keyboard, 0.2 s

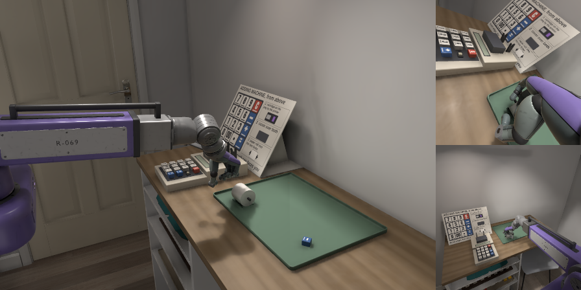R -12 489 979, -10 99 -4, 56 9 82, 15, tips 17 24 104, 17 72 105, 6 36 86, -9 31 78, -18 33 70. Base. Camera 558, -1 34 94, 100 4 0

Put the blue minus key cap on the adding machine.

> d38 s41 e15 l1
